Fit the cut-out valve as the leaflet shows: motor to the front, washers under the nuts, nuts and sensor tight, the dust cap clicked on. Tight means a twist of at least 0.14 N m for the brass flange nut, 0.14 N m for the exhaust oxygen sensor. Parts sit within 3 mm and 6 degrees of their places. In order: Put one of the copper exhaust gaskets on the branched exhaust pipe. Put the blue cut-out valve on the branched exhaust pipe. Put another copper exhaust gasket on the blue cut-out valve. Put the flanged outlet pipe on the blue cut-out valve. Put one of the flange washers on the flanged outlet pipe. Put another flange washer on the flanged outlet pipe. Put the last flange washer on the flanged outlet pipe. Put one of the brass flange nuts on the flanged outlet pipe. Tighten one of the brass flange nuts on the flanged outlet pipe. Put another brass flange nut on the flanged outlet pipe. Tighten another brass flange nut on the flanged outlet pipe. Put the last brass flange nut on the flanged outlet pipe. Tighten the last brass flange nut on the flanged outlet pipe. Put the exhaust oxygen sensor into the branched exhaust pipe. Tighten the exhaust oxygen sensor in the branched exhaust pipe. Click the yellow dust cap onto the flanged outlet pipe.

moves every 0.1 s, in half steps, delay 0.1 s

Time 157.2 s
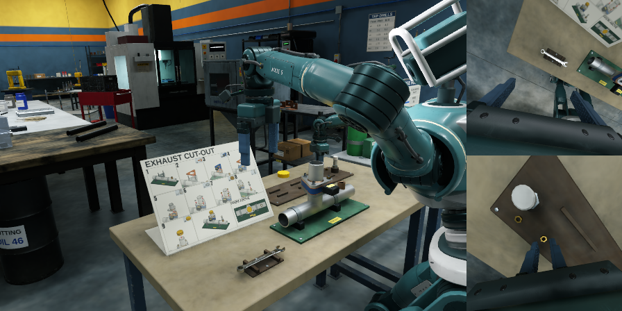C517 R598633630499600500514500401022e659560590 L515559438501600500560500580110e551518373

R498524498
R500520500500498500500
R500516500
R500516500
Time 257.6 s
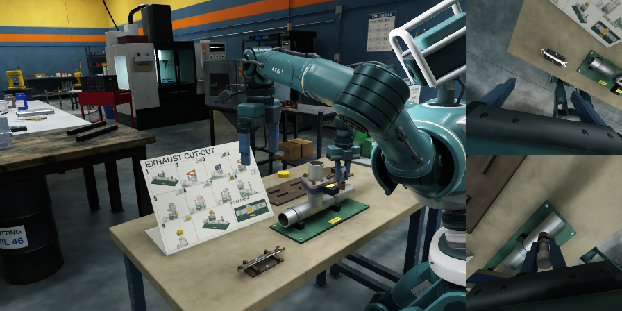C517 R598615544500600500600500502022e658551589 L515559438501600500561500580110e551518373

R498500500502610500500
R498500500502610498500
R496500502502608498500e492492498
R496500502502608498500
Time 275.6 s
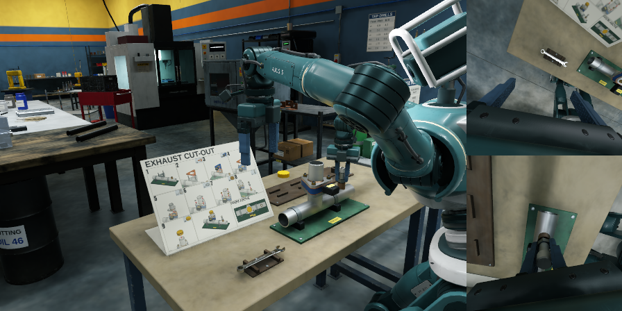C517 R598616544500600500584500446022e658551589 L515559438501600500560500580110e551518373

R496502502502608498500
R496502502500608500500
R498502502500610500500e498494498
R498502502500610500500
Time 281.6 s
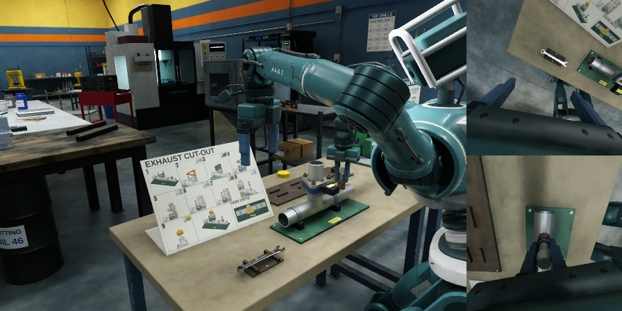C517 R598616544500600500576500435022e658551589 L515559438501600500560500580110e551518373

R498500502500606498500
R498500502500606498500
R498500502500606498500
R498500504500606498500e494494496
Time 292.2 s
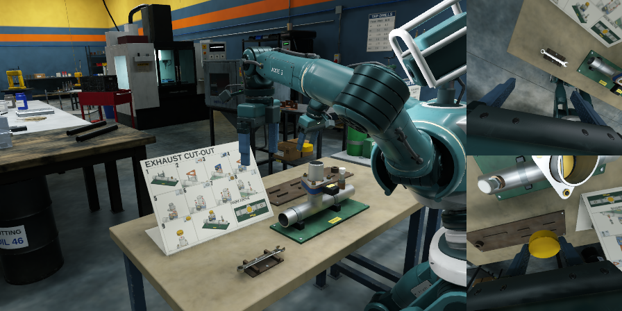C517 R565584549480595526422500438057e636534579 L515559438501600500560500580110e551518374

R511488396
R509498406
R508506424
R503516454
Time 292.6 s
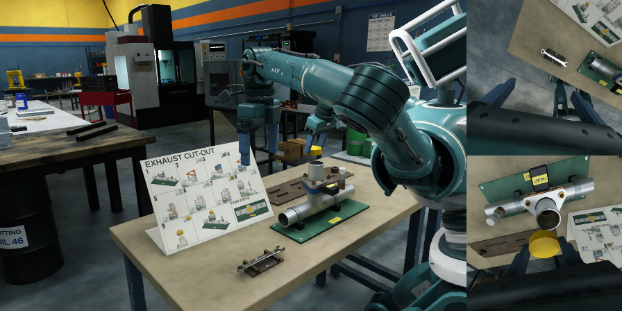C517 R567582527480595526422500438057e626527571 L515559438501600500560500580110e551518374

R499522480
R500516496
hold
hold
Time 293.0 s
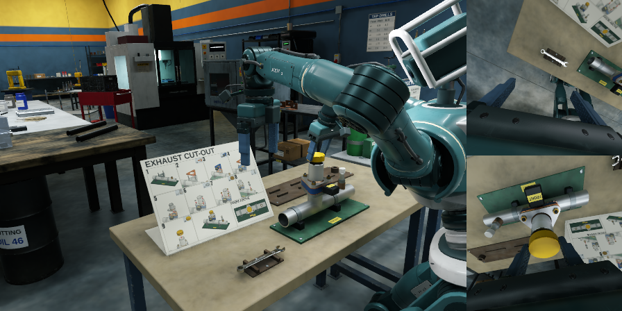C517 R568585520481595525422500438057e622527568 L515559438501600500560500580110e551518374

hold
hold
R500504500
R502508500
R502510500
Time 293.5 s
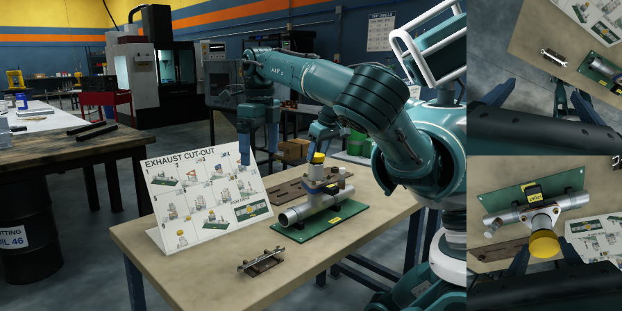C517 R568586520480595525422500438057e622528568 L515559438501600500560500580110e551518374

R502510500
R502512500
R500512500
R500510500
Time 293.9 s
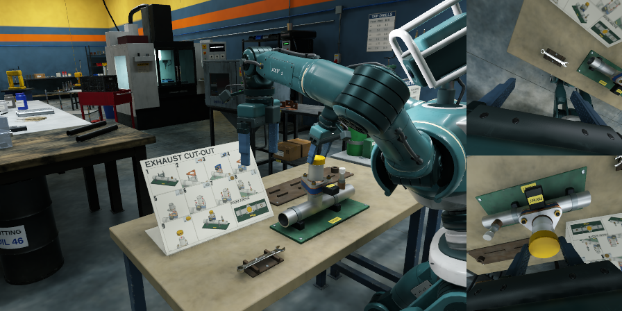C517 R568588520480595525422500438057e622529568 L515559438501600500560500580110e551518374

R500510500
R500510500
R500510500
R500510498
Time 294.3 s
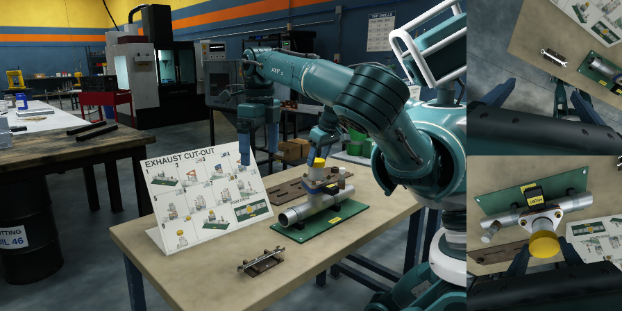C517 R568590520480595525422500438057e621530568 L515559438501600500560500580110e551518374

R500510498
R500510500
R500510500
R500514500
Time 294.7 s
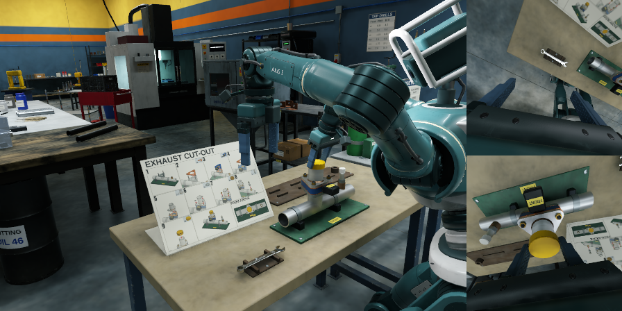C517 R568592520480595526422500438057e621530568 L515559438501600500560500580110e551518374

R500518500
R500518500
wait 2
R500508500
R500498500
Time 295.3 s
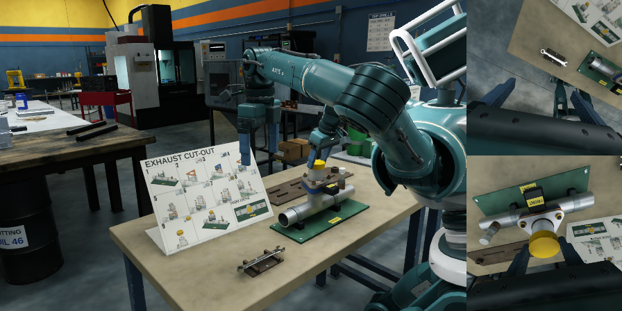C517 R568592520480594526422501438057e620531568 L515559438501600500560500580110e551518374

hold
hold
R500496500
R500494500
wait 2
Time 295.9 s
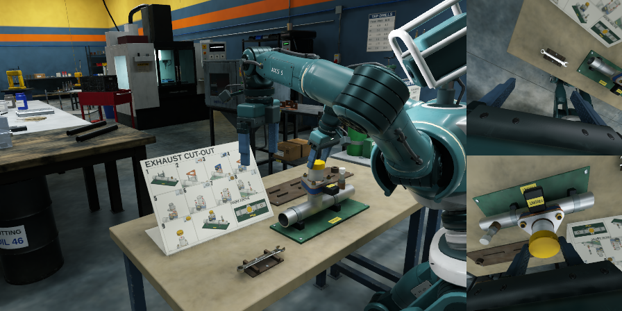C517 R568592520480595525422501438057e621531568 L515559438501600500560500580110e551518374

R500500500
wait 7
R500500500500500500511
hold
hold
hold
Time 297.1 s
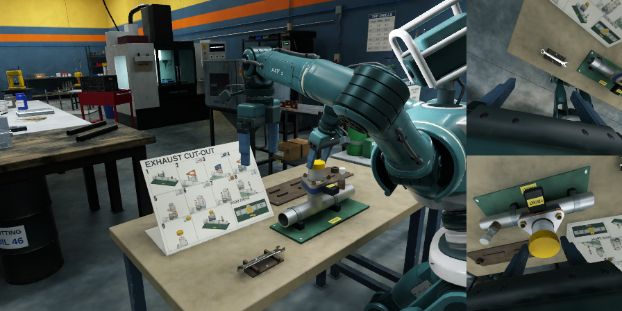C517 R568592520481595526422501438068e621531568 L515559438501600500560500580110e551518374

hold
hold
R504482496
R506460494
R510438502
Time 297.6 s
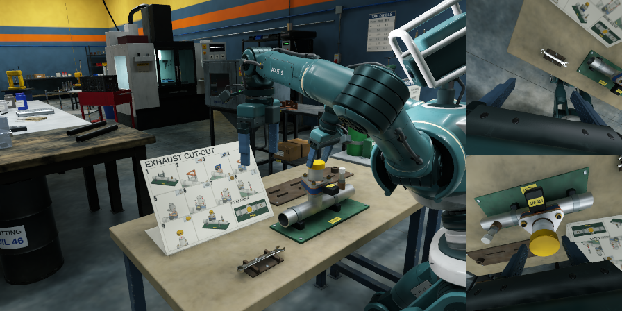C517 R569589520481595525422501438068e621530568 L515559438501600500560500580110e551518374

R517424517500500500540
R527422539500500500540
R538428555500500500540
R546440567500500498533
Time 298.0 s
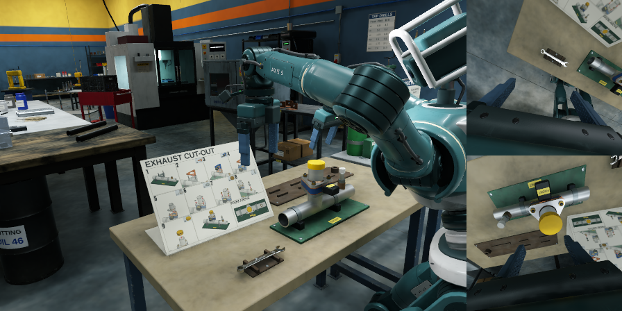C517 R573574525480595525422500438081e628524570 L515559438501600500560499580110e551518374

R550450572
R550462572500502500500
R548474567500502500500
R536490551
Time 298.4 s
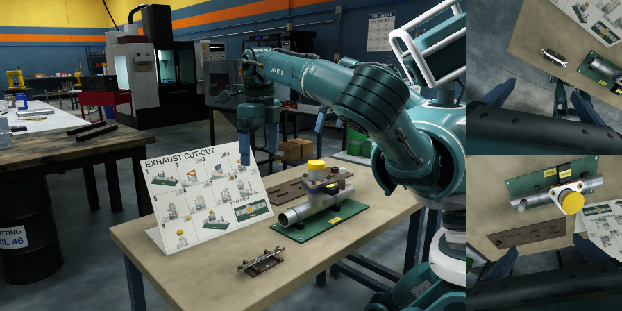C517 R584564540480595525421500438110e645525578 L515559438501600500560499580110e551518374

R521504531
R508508514
hold
hold
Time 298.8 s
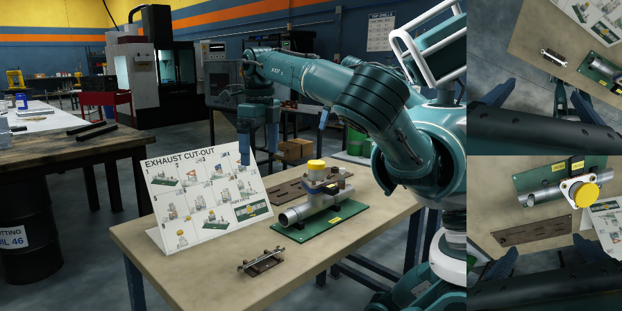C517 R588564546481595525421500438110e653528582 L515559438501600500560500580110e551518374

hold
hold
hold
hold
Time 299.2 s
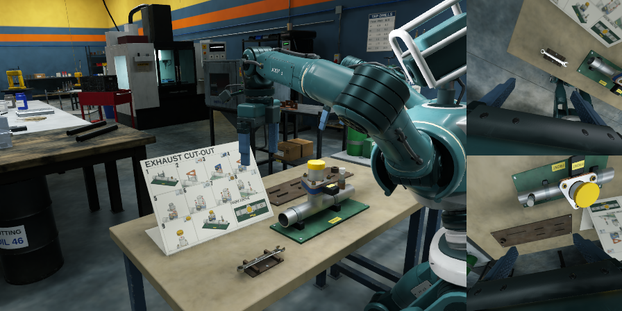C517 R588564546481595525421501438110e653528582 L515559438501600500560500580110e551518374

hold
hold
hold
hold
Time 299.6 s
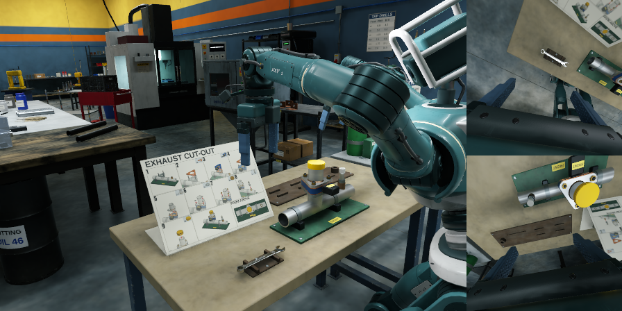C517 R588564546481595525421501438110e653528582 L515559438501600500560500580110e551518374

done
